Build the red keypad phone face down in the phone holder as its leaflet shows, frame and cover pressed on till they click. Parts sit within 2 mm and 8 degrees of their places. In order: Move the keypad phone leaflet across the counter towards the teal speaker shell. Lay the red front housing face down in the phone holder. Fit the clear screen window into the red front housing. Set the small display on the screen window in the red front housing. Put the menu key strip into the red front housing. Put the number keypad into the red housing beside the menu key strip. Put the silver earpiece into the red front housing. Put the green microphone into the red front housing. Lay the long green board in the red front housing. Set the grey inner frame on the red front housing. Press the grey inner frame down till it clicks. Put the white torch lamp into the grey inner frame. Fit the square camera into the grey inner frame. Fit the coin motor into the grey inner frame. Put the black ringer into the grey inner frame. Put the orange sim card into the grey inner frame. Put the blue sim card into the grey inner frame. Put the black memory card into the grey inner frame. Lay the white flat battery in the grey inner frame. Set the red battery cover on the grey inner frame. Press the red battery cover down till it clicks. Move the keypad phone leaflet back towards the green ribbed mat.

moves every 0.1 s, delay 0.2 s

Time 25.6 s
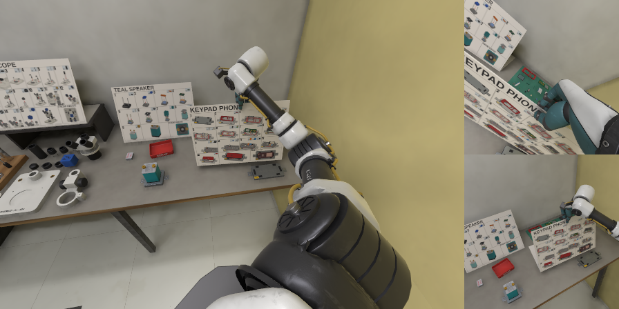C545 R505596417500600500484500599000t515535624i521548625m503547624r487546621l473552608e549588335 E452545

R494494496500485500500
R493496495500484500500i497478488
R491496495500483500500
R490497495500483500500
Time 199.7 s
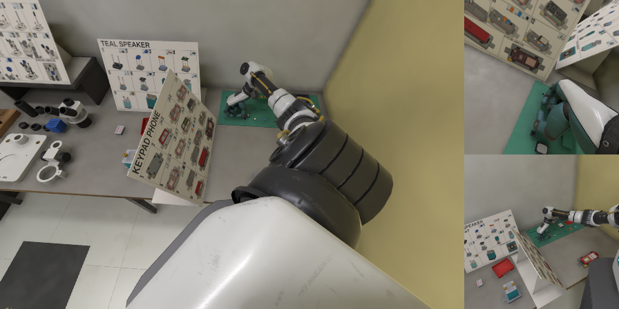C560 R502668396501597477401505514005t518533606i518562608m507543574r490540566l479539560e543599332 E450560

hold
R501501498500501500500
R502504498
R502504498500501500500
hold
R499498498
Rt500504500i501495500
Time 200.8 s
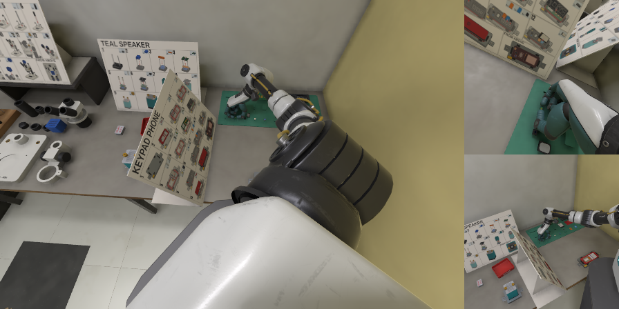C560 R502670396501597477401505515000t518536607i519557608m507543574r490540566l479539560e543600331 E450560

Rt500498499i500498499
Rt500501497i500497497m500500498r500501498l500501498
Rm500500497r500500497l501500497
Rt500505498i500497498m500500497l501500497
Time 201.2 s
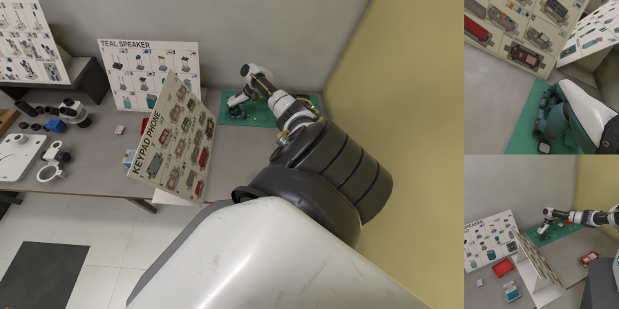C560 R502670396501597477401505515000t518535607i519554609m507543574r490540566l479539560e543600331 E450560

Rt500504499m500500497r500500497l500500497
Rm500500497r500500497
Rm500500497l500501498
Rr500501498
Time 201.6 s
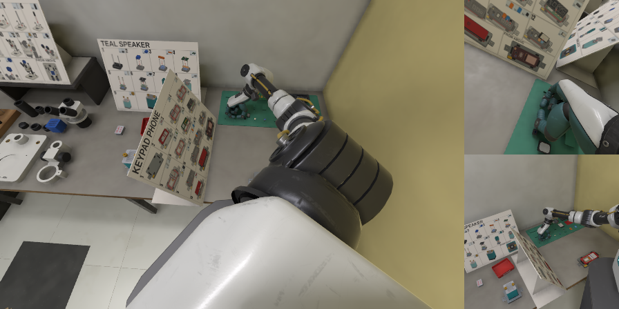C560 R502670396501597477401505515000t517535606i519555608m507543570r490540562l479539556e543600331 E450560

R500497498
R500490498
R499484496500501500500
R497485486501505500500
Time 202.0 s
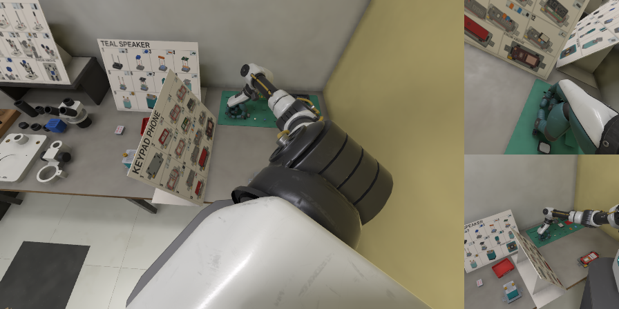C560 R502668396501597477401505515000t517535606i519555608m507543567r490541560l479540554e544599331 E450560

R494492474501511500500
R492496464500515500500
R489497458500517501500
R488498455500518501500
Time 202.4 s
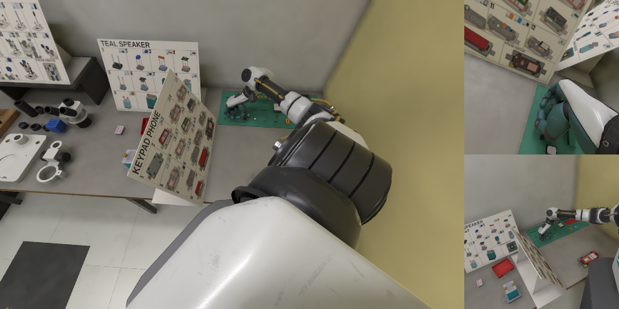C560 R500665388499598478404505529000t517535606i519555608m507543567r490541560l479540554e560596325 E450560

R487499454500518501500
R486499454500518501500
R486499453500518501500
R486499453499519501500
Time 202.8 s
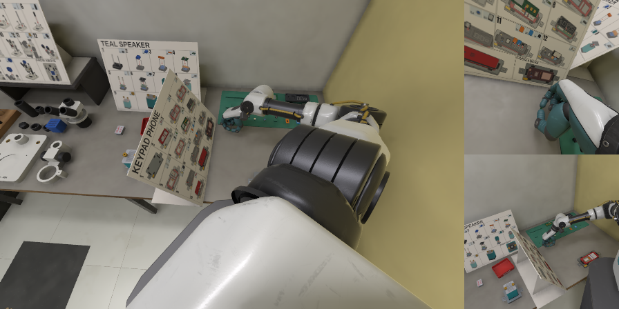C560 R494665370493598480415504552000t517535606i519555608m507543567r490541560l479540554e575589317 E450560

R487499454500519501500
R487499455500519500500
R487499455500519500500
R487499457500518500500
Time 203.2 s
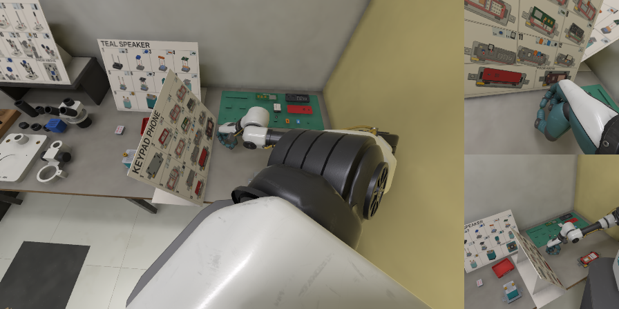C560 R489665351487598483431504573000t517535606i519555608m507543567r490541560l479540554e579600299 E450560

R488499461501516500500
R490499469501513499500
R492500477500510499500
R495500487
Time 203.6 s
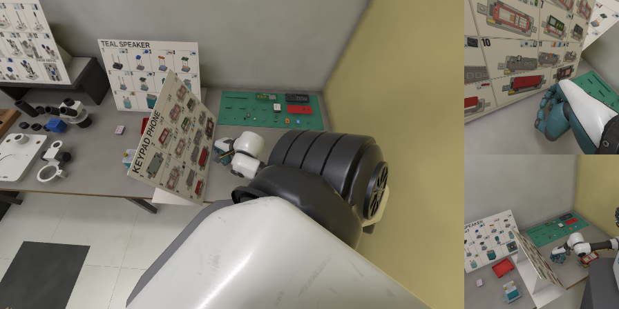C560 R484665334483598488452503588000t517535606i519555608m507543567r490541560l479540554e567618269 E450560

R497500495499502500500
hold
hold
hold
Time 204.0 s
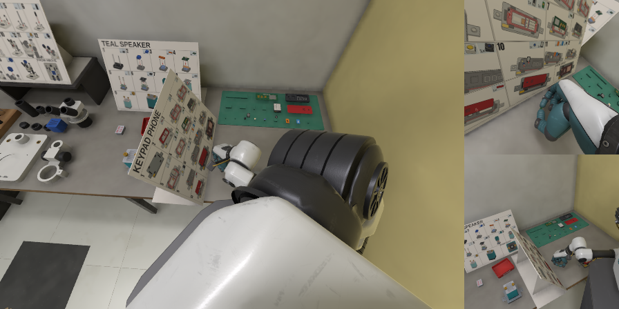C560 R483665332482598487455503589000t517535606i519555608m507543567r490541560l479540554e562620262 E450560

hold
hold
hold
R498500501
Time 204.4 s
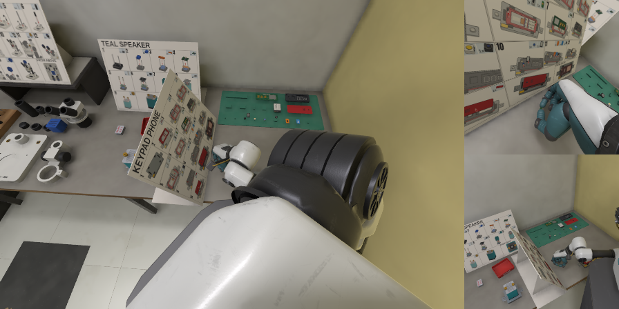C560 R483665332482598487455503589000t517535606i519555608m507543567r490541560l479540554e562621262 E450560

hold
R498500500
hold
hold
R498499500
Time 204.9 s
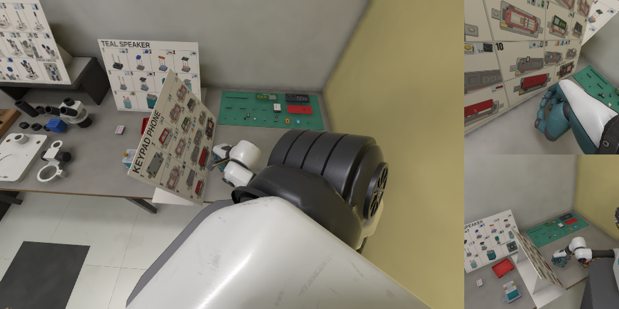C560 R483665332482598487455503589000t517535606i519555608m507543567r490541560l479540554e562621262 E450560

B500500496
B499499486
B497498472
B496498459
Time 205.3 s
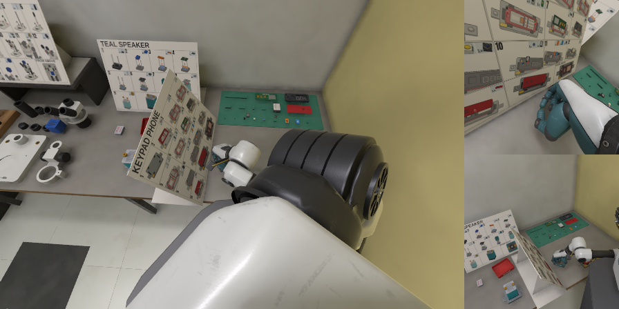C560 R483665332482598487455503589000t517535606i519555608m507543567r490541560l479540554e562621262 E450560

B495498447
B494497437
B494496429
B493496424
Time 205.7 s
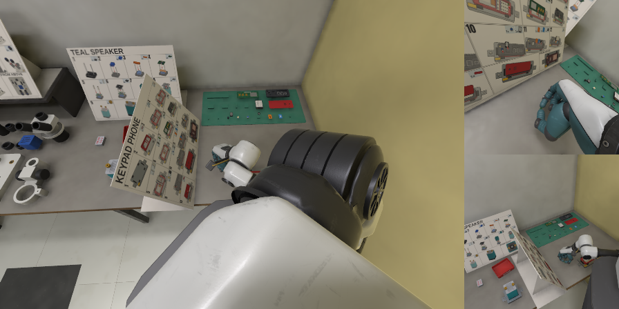C560 R483665332482598487455504589000t517535606i519555608m507543567r490541560l479540554e562621262 E450560

B493497422
B493497422
B493497425
B494497431
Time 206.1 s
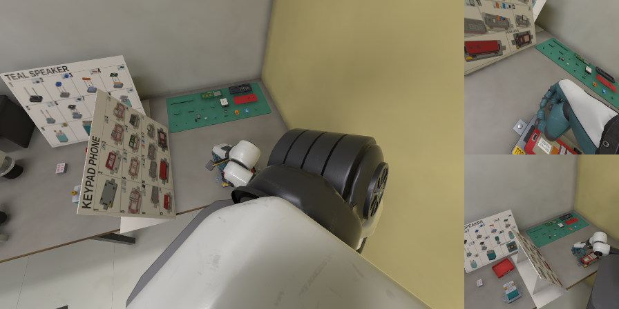C560 R483665332482598487455503589000t517535606i519555608m507543567r490541560l479540554e561621262 E450560

B494497438
B495497449
B496498460
B498499474
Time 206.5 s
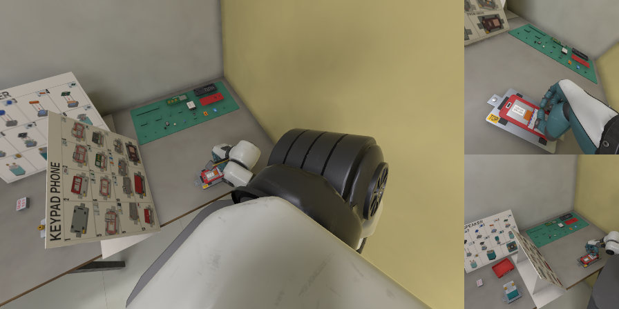C560 R483665332482598487455503589000t517535606i519555608m507543567r490541560l479540554e561621262 E450560

B499499487
hold
hold
hold
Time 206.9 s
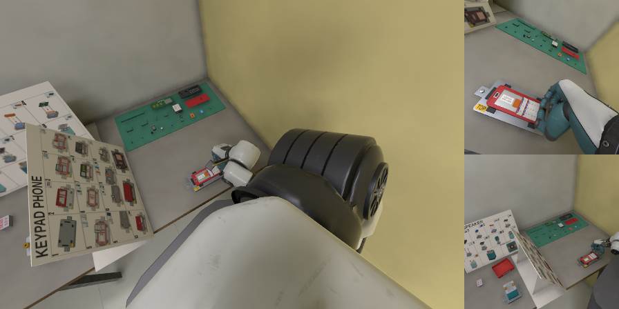C560 R483665332482598487455503589000t517535606i519555608m507543567r490541560l479540554e561621262 E450560

hold
R500496499
R502493498
R502498498
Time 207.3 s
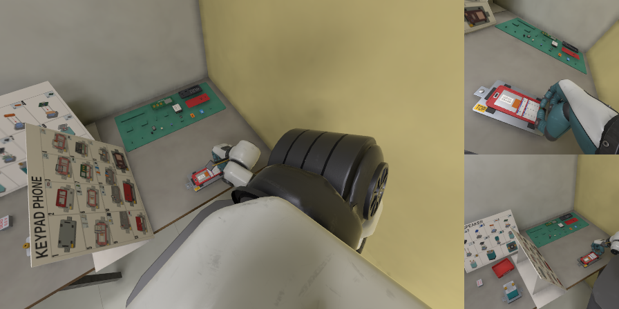C560 R483665332482598487455503589000t517535606i519555608m507543567r490541560l479540554e562621262 E450560

R501504499
R499506500
R498503500
R498501500501501500500
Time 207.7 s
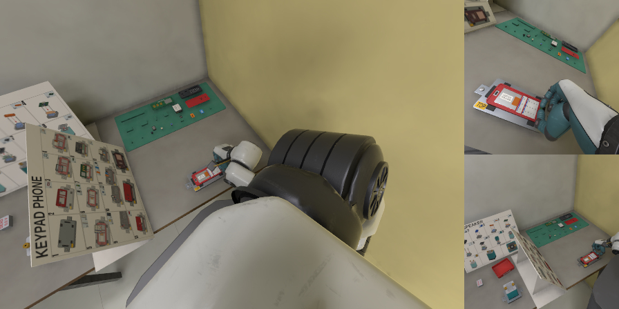C560 R484666332482598487455504589000t517535606i519555608m507543567r490541560l479540554e563620262 E450560

hold
R499499499500500500500
hold
hold
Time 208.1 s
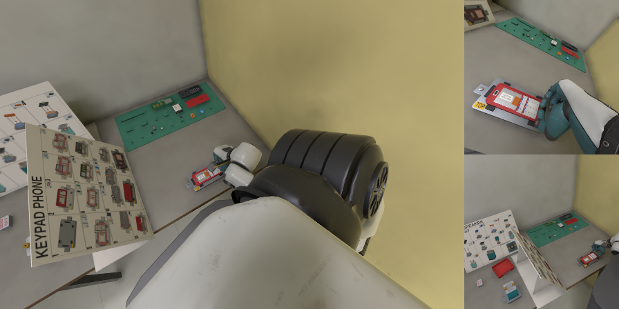C560 R484666332482598488455503589000t517535606i519555608m507543567r490541560l479540554e563620261 E450560

hold
R498499500
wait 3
Rt501504498i500497499m500501499r500501499l500501499
hold
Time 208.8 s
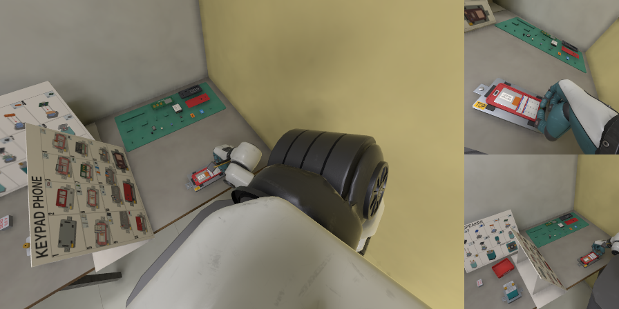C560 R484666332482598488455503589000t517535606i519555608m507543567r490541560l479540554e563620261 E450560

hold
hold
hold
R499499500
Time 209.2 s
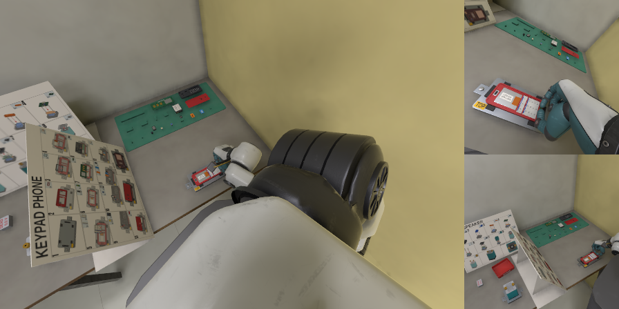C560 R484666332482598488455503589000t518535606i519555609m507544566r490542559l478541553e563620261 E450560

hold
hold
R499499500
hold
hold
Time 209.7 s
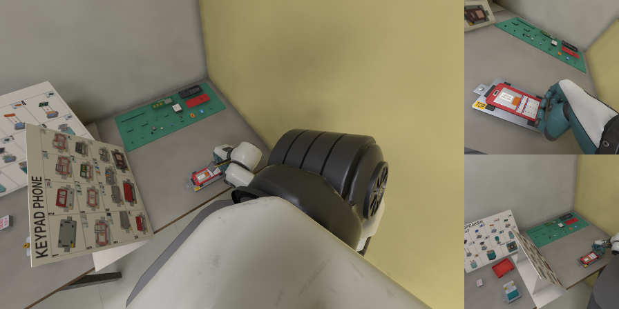C560 R484666332482598488455503589000t518535606i519555609m507544566r490542559l478541553e563620261 E450560

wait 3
R499502500
R498504501
R498504500
R498502500
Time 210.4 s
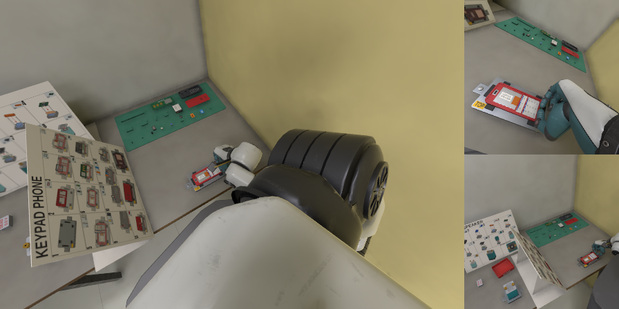C560 R484667332482598488455503589000t518535606i519555609m507544566r490542559l478541553e563620261 E450560

hold
R499500500
hold
hold
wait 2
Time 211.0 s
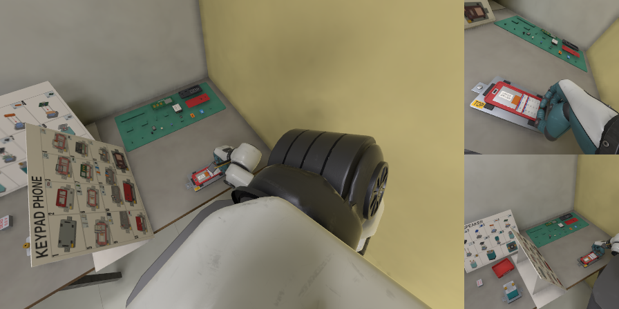C560 R484668332482598488455503589000t518535606i519555609m507544566r490542559l478541553e562620261 E450560

hold
hold
hold
R498499500
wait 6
Rt500502499i500498499
Rt500500501i500499500
Rt500498500i500502500
Rt500495500i499505500
Rt500496500i499507500m500500501r500500501l500500501
Rt500499500m500499503r500500502l501498503
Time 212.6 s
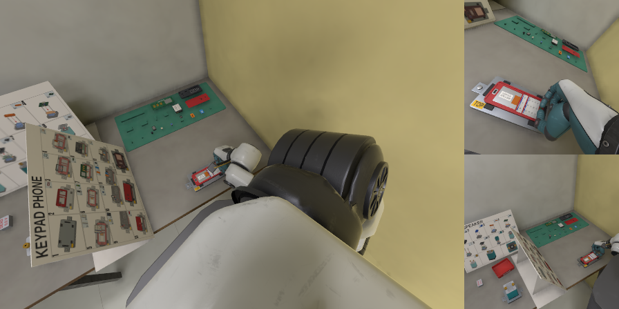C560 R484668332482598488455503589003t518533606i518557609m507544566r490542559l478541553e562620261 E450560

Rt500501500i500502499m500499505l500499504
Rm500500505r500500502l501499503
R500496501r500500502l500500502
R503491502m499500502r500500502l500500502
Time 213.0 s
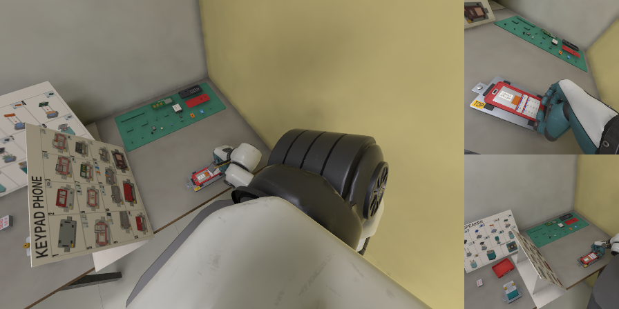C560 R484668332482598488455503589005t518532607i518561608m507543571r490542561l478540557e562620261 E450560

R504490502m499500502r500500502
Rr500500502
R499498500m500500501
Rr500499501l501499501
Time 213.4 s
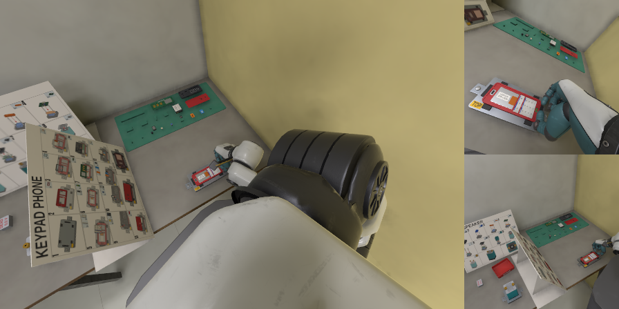C560 R486665333482598488455503589005t518532607i518561608m506544574r490541564l478540559e566618264 E450560

Rr500499501
R499499500500504500500r500499501
R499499499501512500500
R499499499501514500500r500500501
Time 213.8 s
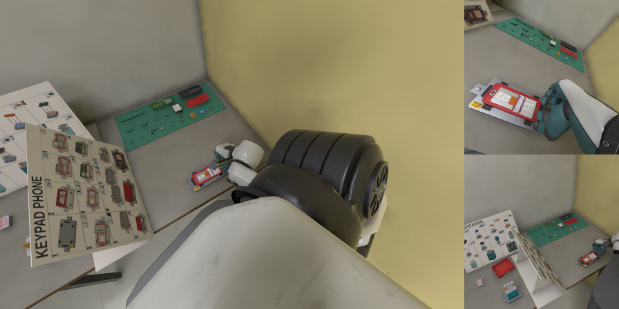C560 R486665333481598489459503591005t518532607i518561608m506543574r490540565l479539560e565619263 E450560

R498499499501508500500
R498499500
hold
hold
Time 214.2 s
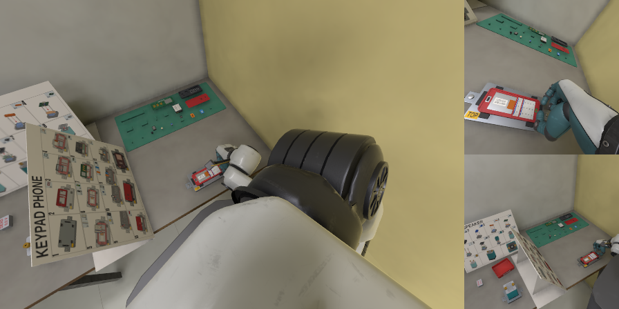C560 R486665333480598492469502595005t518532607i518561608m506543574r490540566l479539560e560621257 E450560

hold
hold
B501501509
B503502526
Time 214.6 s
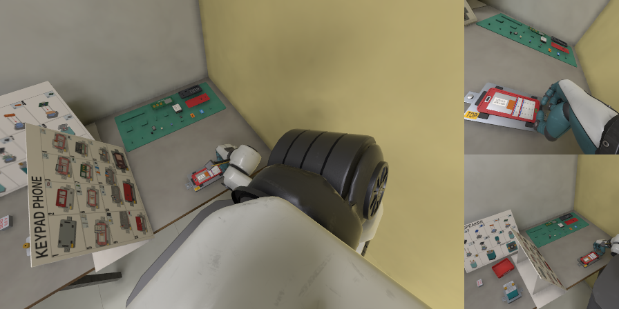C560 R485665333480598492469502595005t518532607i518561608m506543574r490540566l479539560e560621257 E450560

B505504544
B506505557
B506505565
B506505566
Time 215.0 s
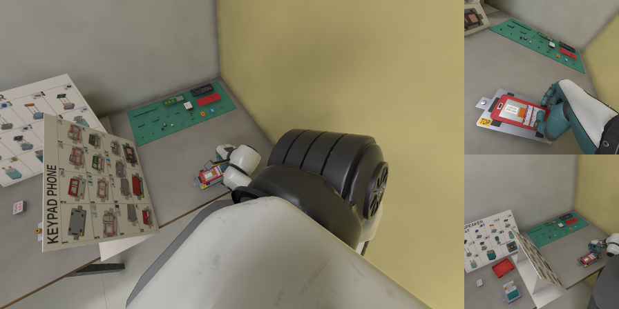C560 R485665333480598492469502595005t518532607i518561608m506543574r490540566l479539560e560621255 E450560

B506505560
B505504549
B503503532
B502501513
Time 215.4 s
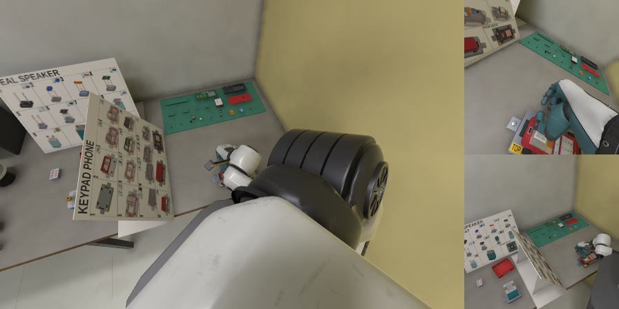C560 R486665333480598492469502595005t518532607i518561608m506543574r490540566l479539560e560621257 E450560

hold
hold
hold
hold
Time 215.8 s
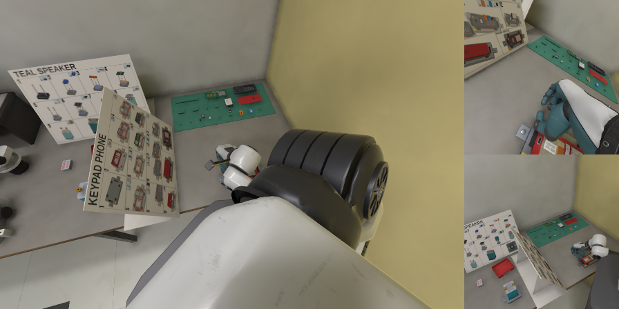C560 R486665333480598492469502595005t518532607i518561608m506543574r490540566l479539560e560621257 E450560

hold
R502499508501508500500t499493500i499507500
R507499518502516499500t497483501i497517500
R511499524502522499500
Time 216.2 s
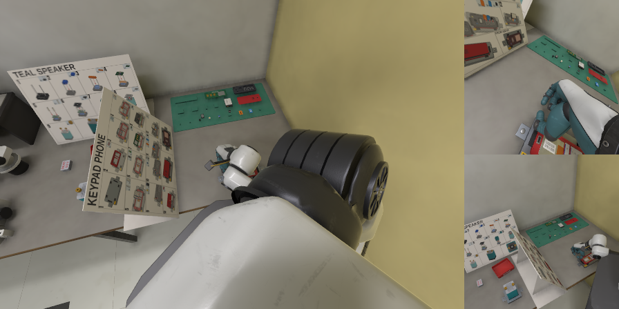C560 R486665334480598493472501596008t517531607i518563608m506543574r490540566l479539560e560621257 E450560

R511499524502523499500t499490501i499510500
R509499521502521499500
R506499516502516499500
R503498509501509499500
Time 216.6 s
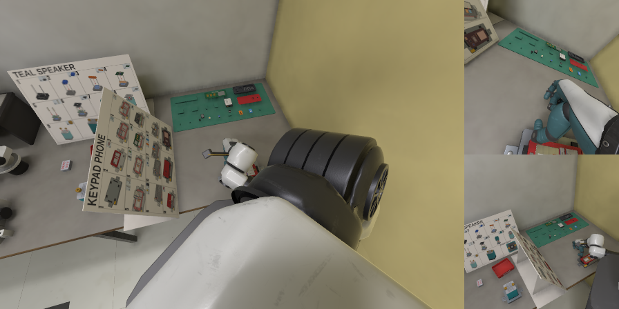C560 R491665344480598502503499600031t515515608i516579608m506544574r490540566l479539560e557623261 E450560

hold
R499499500
hold
hold
hold
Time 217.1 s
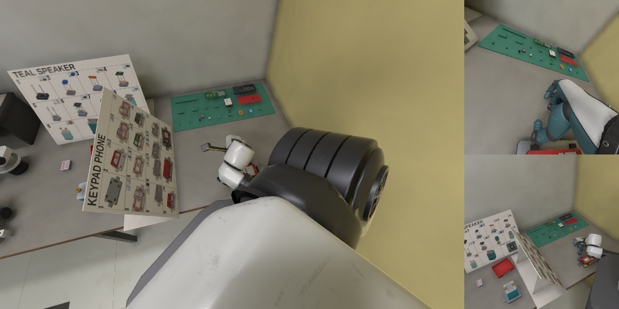C560 R492665346481598504511498599032t516515608i516579608m506544574r490540566l479539560e556624263 E450560

B500500505
B502501517
B504502534
B505504550
B505505562
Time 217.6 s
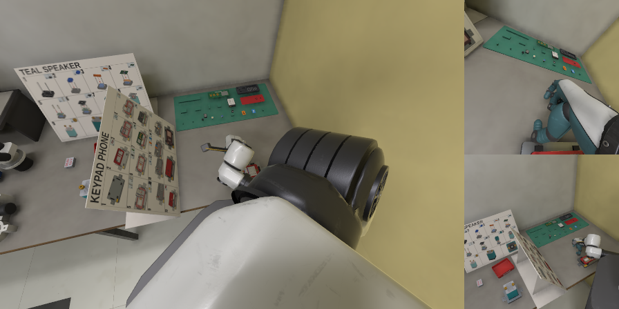C560 R492665346481598504511498599032t516515608i516579608m506544574r490540566l479539560e555624263 E450560

B506505567
B506504565
B506504557
B504503543
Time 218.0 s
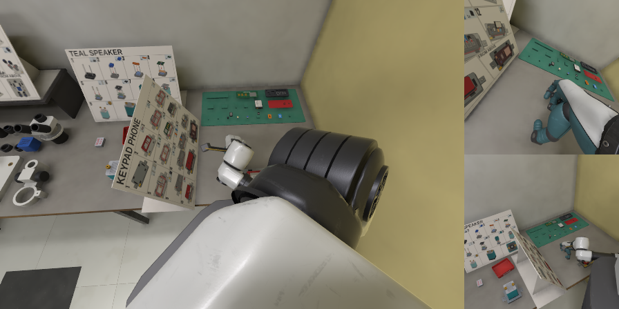C560 R492665346481598504511498599032t516515608i516579608m506544574r490540566l479539560e556624262 E450560

B502502526
hold
hold
hold
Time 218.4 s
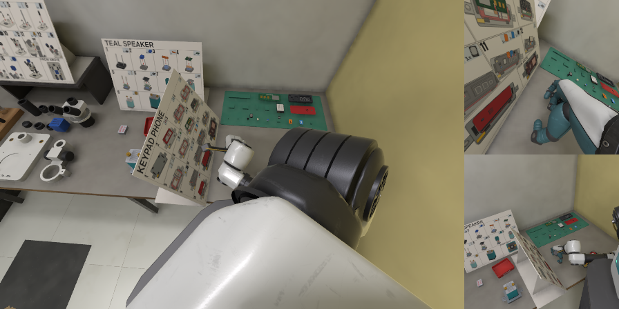C560 R492665346481598504511498599032t516515608i516579608m506544574r490540566l479539560e556624262 E450560

hold
hold
hold
R505499511
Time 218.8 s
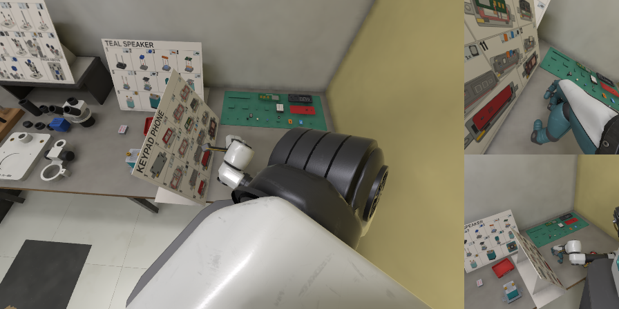C560 R492665346481598504511498599032t516515608i516579608m506544574r490540566l479539560e556624263 E450560

R512499524
R519499537
R522499543499500500500
R524499547
